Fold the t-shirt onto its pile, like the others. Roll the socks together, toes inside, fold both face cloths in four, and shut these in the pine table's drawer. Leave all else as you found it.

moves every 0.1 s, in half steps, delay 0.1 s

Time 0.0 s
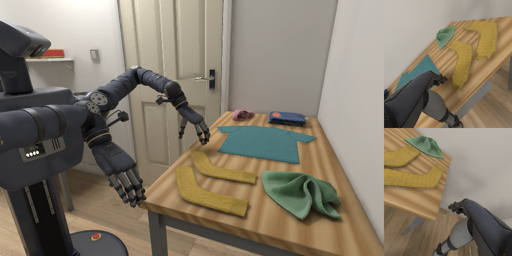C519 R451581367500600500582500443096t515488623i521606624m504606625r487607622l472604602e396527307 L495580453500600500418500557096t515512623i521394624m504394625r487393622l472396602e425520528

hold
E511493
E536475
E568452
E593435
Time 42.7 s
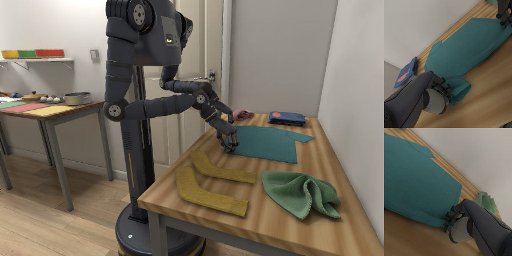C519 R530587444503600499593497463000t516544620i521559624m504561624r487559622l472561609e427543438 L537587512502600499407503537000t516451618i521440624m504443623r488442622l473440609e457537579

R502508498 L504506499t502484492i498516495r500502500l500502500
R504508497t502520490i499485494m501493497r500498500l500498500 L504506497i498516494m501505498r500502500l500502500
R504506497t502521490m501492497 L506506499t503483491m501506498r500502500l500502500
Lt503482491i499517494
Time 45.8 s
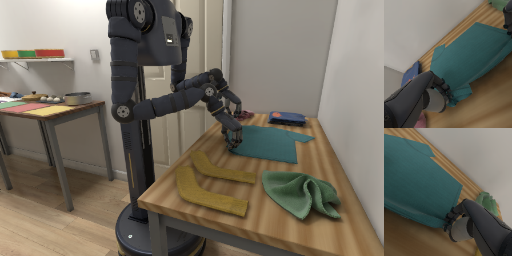C519 R533582443492600503592508463000t516544622i520558626m505558625r488552622l472554609e436544432 L546572508493600504408492537000t515451620i519440625m504445624r488447622l473445609e476542574

R511490494503500506500 L541478481503500506500e567506476
R511492494503500508500 L543482480503500506500e577500489
R513494496503500508500 L548488482503500506500e570498482
R513496496503500506500 L550492483503500506500
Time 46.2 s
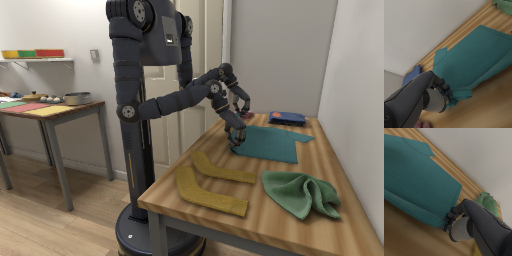C519 R535580441487599505592514463000t517543622i520558626m505558625r488552622l472554609e441544432 L555567504488599505408487537000t515451620i519440625m504445624r488447622l473445609e490543568

R513496496503500506500e526498487 L548496482503500508500
R513498494501500508500e529494481 L545500480501500506500
R513500494501500508500e527494479 L545504480501500506500e552488483
R513502496503500506500e523494482 L544508482503500506500e560484494
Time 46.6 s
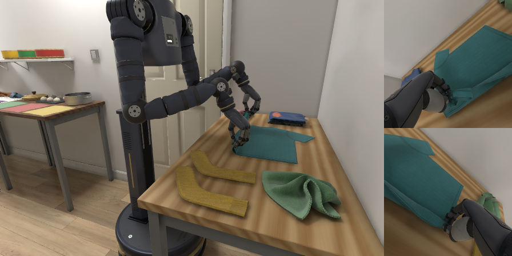C519 R538579440482598507591519463000t517543622i520558626m505558625r488552622l472554609e447543429 L566566500483598507409481537000t515451620i519440625m504445624r488447622l473445609e502543561

R513504496503500506500e520496488 L544514484503500506500e551486487
R511504496503500506500 L542518485501500506500
R509506494503500508500 L536522484501500506500
R509506494503500508500 L532524484503500506500e534486488
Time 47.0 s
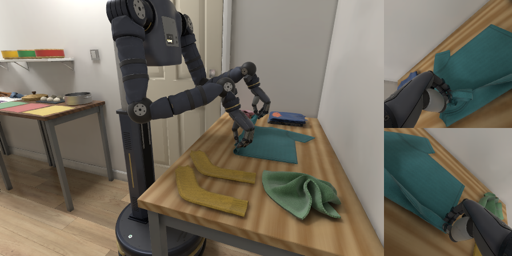C519 R541580439478597509590524464000t517543622i520558626m505558625r488552622l472554609e452542427 L575569496478597509410476536000t515451620i519440625m504445624r488447622l473445609e513540558

R510508496503500506500 L530528487503500506500e540482497
R510510498503500506500 L529532493503500506500e532486495
R506512499503500506500e515496493 L521534492501500506500
R504512497501500506500e514492485 L515536493501500506500
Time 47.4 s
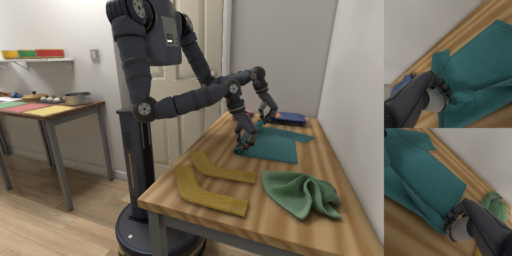C519 R543582439473596511589529464000t517543622i520558626m505558625r488552622l472554609e456541427 L582575494473596512411471536000t515451620i519440625m504445624r488447622l473445609e521536556

R501512496501500506500e513492484 L509538494503500506500
R502512498503500506500e512494486 L506536497503500506500e513494494
R502508500503500504500e507496493 L504522497e513494502
hold
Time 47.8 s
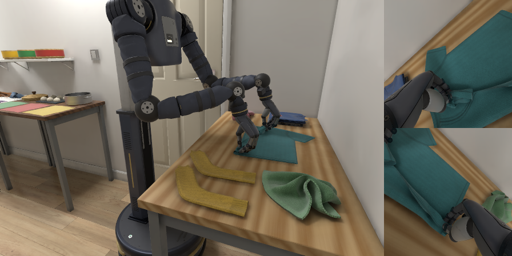C519 R543584438468594512587534465000t517543622i520558626m505558625r488552622l472554609e459540424 L584583492468594513413465535000t515451620i519440625m504445624r488447622l473445609e523535553

L500500502
hold
L498500500
hold
